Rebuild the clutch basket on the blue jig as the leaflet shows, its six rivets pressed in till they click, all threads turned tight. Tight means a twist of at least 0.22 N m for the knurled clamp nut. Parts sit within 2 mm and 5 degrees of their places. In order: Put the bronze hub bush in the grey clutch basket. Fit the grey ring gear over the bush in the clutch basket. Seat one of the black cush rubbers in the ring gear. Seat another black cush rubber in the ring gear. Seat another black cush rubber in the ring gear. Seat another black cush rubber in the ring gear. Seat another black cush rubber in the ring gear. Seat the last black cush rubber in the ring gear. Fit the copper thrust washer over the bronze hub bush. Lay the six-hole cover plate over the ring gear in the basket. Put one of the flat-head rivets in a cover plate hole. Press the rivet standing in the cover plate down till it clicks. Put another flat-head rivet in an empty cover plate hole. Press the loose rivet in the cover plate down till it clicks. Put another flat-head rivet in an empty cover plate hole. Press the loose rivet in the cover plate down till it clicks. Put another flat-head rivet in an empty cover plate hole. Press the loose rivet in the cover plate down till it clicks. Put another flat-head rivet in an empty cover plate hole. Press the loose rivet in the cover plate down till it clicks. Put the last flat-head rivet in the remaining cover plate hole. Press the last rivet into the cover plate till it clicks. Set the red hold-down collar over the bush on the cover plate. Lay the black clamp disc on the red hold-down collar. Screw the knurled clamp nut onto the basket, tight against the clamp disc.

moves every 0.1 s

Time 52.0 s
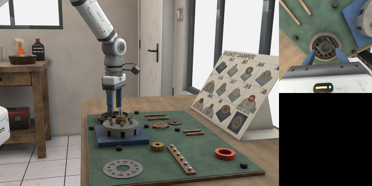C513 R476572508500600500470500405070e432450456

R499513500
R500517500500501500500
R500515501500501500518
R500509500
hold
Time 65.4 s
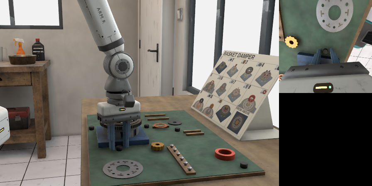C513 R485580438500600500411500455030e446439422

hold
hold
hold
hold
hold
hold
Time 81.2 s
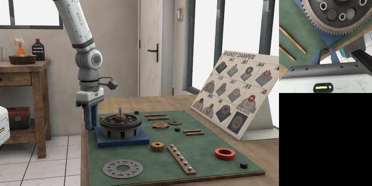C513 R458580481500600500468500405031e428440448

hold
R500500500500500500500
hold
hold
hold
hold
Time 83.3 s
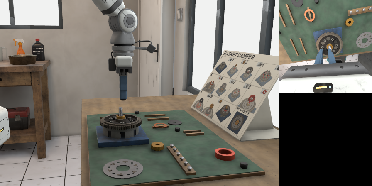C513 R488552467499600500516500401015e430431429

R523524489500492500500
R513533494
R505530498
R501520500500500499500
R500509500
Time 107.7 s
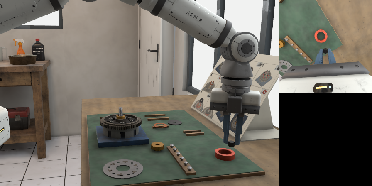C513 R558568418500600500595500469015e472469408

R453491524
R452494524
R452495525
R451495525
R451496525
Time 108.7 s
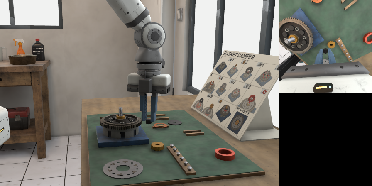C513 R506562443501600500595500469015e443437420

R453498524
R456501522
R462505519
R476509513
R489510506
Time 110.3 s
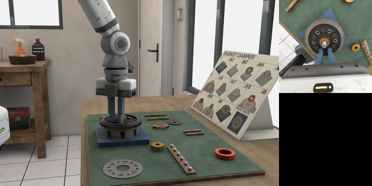C513 R482567455500600500595500469015e435433427

R500501500500500500510
R500501500500500500507
hold
hold
R500500499
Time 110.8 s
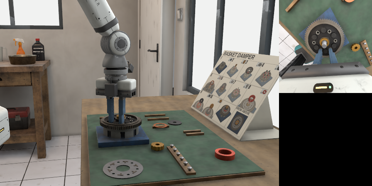C513 R482567455500600500595500469022e435433427

R500498499
R500495500500500500484
R500495500
hold
R500503500
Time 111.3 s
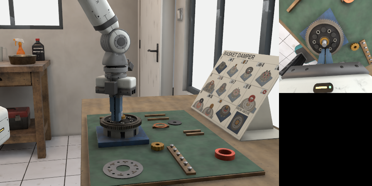C513 R482565455500600500595500469003e434432427

R500507500
R499506500
hold
hold
hold
R500495500
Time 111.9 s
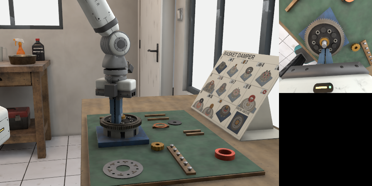C513 R482567455500600500595500469003e435433427

R500486500
R501473501
R503464504
R514465513
R525475522500501500540
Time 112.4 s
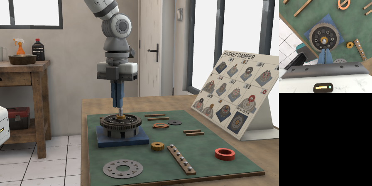C513 R484553457501600500595500469003e429428424

R533495529499505501540
R536512532500509500540
R537522534500510500540
R536525533500510500540
R536527533500510500535
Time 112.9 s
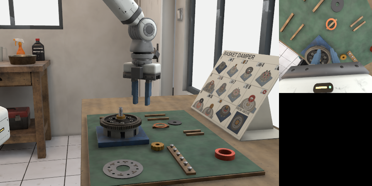C513 R503558474499600499590500456036e442442435

R535528531501510499500
R531529528501508499500
R526527523500505499500
R517522515
R508516507
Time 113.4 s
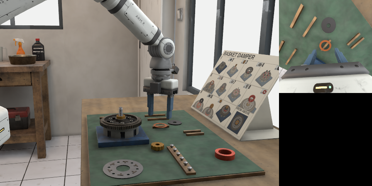C513 R517573487499600499584500445062e453462445

R502508502
R500503501
hold
hold
hold
hold
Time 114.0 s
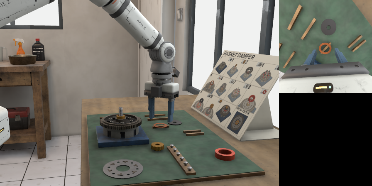C513 R518575488500600500584500446062e454464445

R500505500
R500510500
R499513501
R499512501
R499508500
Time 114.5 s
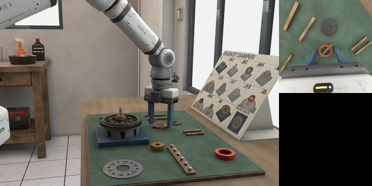C513 R518580488500600500584500446062e455466446

hold
hold
R500499500501500500460
R500499500500500500460
R500500500500500500460
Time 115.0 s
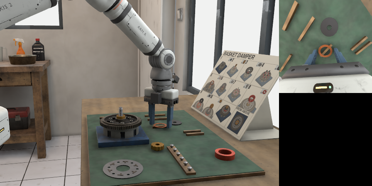C513 R518580488500600500584500446053e456466446

R500500500500500500460
R500500500500500500460
R500500500500500500490
R499500500500500500490
R499500500500500500490
hold
R500500500
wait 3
R500494500
R499487500
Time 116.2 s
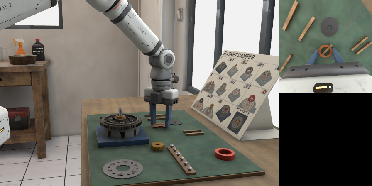C513 R518580488500600500584500446048e455466446

R495475497
R490467493
R482463486500499500500
R474466480500496500500
R468468476500492501500
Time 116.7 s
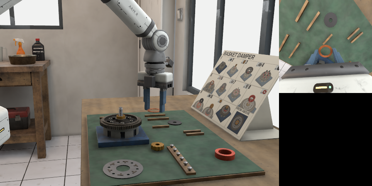C513 R511564483501600500585500448048e447451441

R465471474500490501500
R464473473499489501500
R463476472499489500500
R463486472500490500500
R465500474500492501500
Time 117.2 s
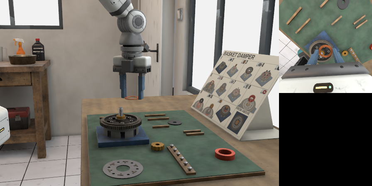C513 R492551468501600501594499465048e432432429

R476518482499495501500
R488530491
R496529497
R499519500
R500508500
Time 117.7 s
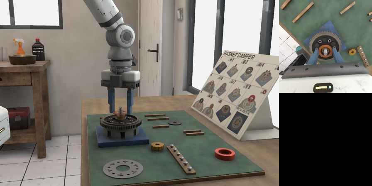C513 R485563463500600500595500469048e434434430

R500502500
hold
hold
hold
R500503500
R500507500
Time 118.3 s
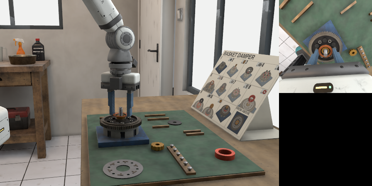C513 R485564463500600500595500469047e434434430

R500509500
R500508500
R500505500
hold
hold
R500500500500500500510
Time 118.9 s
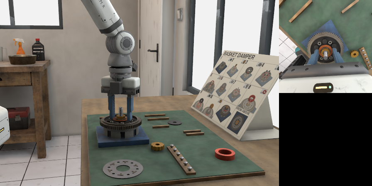C513 R485567463500600500595500469047e436436432

R500500500500500500509
hold
hold
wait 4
R500495499
R500488497
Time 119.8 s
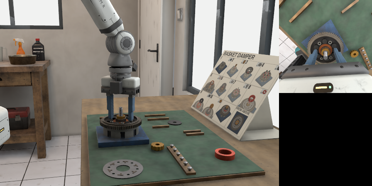C513 R485566463500600500595500469056e436436431

R501482488
R502480476501500500540
R503487464501499500540
R504497455500498500540
R505506451499497500540
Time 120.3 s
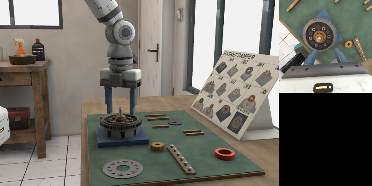C513 R486559449500600501595500470066e433430422

R505510450499496500540
R504512450500495500535
R504513451500495500500
R504514452500496500500
R504515454499496500500
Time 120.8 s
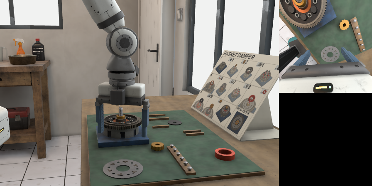C513 R489565425500600501597500477107e438431410

R504519462499497500500
R503522472499498500500
R501520485
R500514494
R499507499
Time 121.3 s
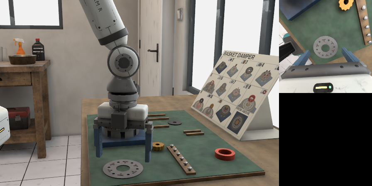C513 R490576410500600500598500481110e446436405

hold
R500500501
hold
hold
hold
R500505500
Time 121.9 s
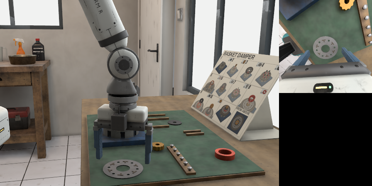C513 R490576410500600500598500481110e446436405

R500511500
R500515500
R500513500
R499508500
hold
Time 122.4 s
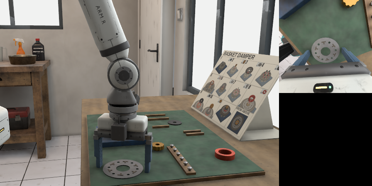C513 R490582410500600500598500481110e450440405

hold
hold
R500501500501500500460
R500501500501500500460
R500500500500500500460
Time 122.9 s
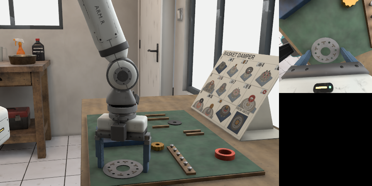C513 R490582410501600500598500481098e450440405

R500501501499500501460
R500501501500499501490
R500501500500500500490
R500501501500500500490
hold
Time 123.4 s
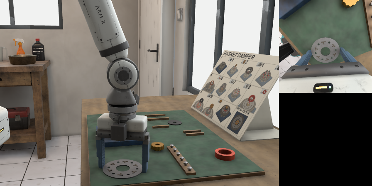C513 R490582410500600500598500481097e450440405

hold
hold
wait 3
R500495500
R500487501
R500475507
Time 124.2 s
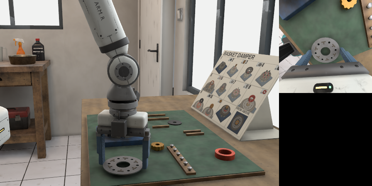C513 R490579411500600500598500481097e449438405

R498466514
R498462524
R497464533500501500500
R497468540500504500500
R496472544501506500500
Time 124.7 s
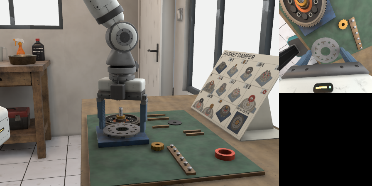C513 R489560427501600500597499477097e435429411

R496474546501508500500
R495476548500508500500
R495478549500508501500
R496481549501508501500
R496492547501507500500
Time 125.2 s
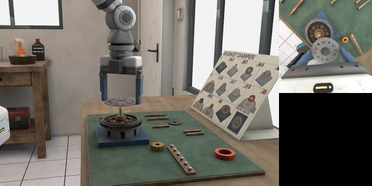C513 R486549452500600500593500463097e427426420

R496507543500505500500
R497523530
R499532516
R500529505
R500519501
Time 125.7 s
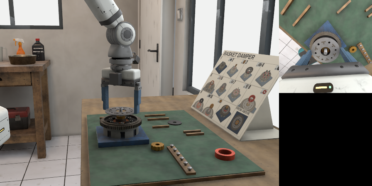C513 R485561463500600500592500460097e433433430

R500508499
R500502499
hold
hold
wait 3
R499503500
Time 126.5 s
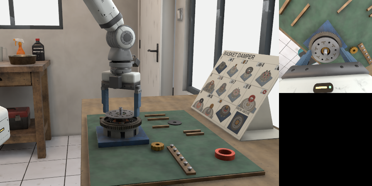C513 R485563463500600500592500460097e434434430

R499506500
R500508500
R500508500
hold
R500501500
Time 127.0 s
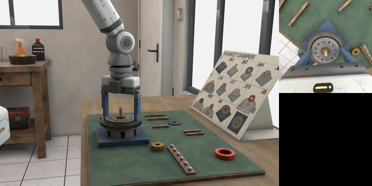C513 R485566463500600500592500460097e436436431

hold
hold
R500500500500500500510
R500500500500500500508
hold
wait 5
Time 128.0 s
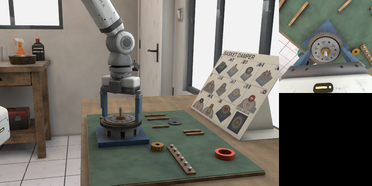C513 R485566463500600500592500460105e436436431

R500494500
R500487500
R501475499
R504467497
R514467491
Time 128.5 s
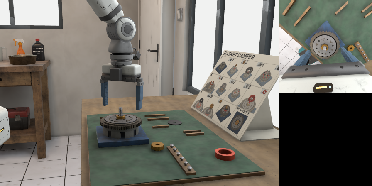C513 R486555462500600500592500460105e431431428

R525475485500498500460
R534493480500492500460
R539510477500486500460
R540521475500483500460
R540524476500482500460
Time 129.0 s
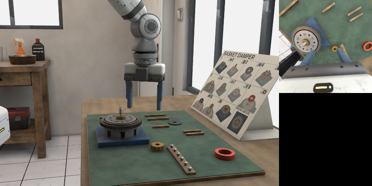C513 R505557451500600500598500480072e440435423

R538525476500482500460
R536526477500483499460
R532527480500487499460
R527526484500492499466
R516521491
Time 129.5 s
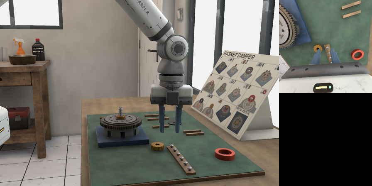C513 R521569442499600500600501503032e455449420

R507515496
R501507499
hold
R500500500
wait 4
R500505500
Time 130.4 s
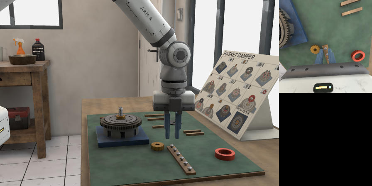C513 R523573441500600500600500503016e458451420

R500510500
R500513500
R499512500
R499508500
hold
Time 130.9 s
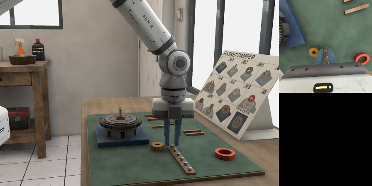C513 R523579441500600500600500503016e460454421

hold
R500499500500500500484
hold
hold
hold
hold
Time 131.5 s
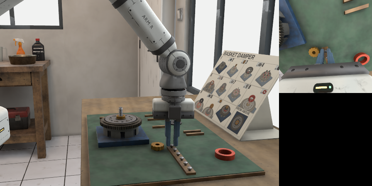C513 R523579441500600500600500503010e460455421

hold
hold
hold
R500494500
R498486500
R491478503
